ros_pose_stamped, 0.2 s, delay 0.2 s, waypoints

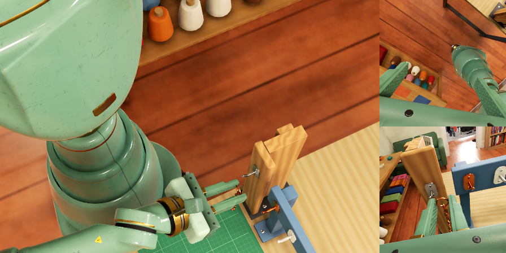R 463 38 250, 32 88 -35, 94 -35 -1, 20. L 291 422 422, 0 0 -100, 0 -100 0, 110. Base. Camera 630 -251 1306, -28 28 -92, 72 69 -1
right_pose: {position: {x: 0.4630, y: 0.0378, z: 0.2503}, orientation: {x: -0.674, y: -0.467, z: -0.467, w: 0.329}}
right_gripper: {position: 0.0201}
left_pose: {position: {x: 0.2910, y: 0.4216, z: 0.4218}, orientation: {x: 1.000, y: 0.000, z: 0.000, w: 0.000}}
left_gripper: {position: 0.1100}
base: {forward: 0.0000, left: 0.0000, turn_left: 0.000}

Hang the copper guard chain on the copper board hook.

right_pose: {position: {x: 0.5135, y: 0.0196, z: 0.2483}, orientation: {x: -0.675, y: -0.465, z: -0.468, w: 0.331}}
right_gripper: {position: 0.0001}
left_pose: {position: {x: 0.2913, y: 0.4217, z: 0.4219}, orientation: {x: 1.000, y: 0.000, z: 0.000, w: 0.000}}
base: {forward: 0.0001, left: 0.0001, turn_left: 0.000}
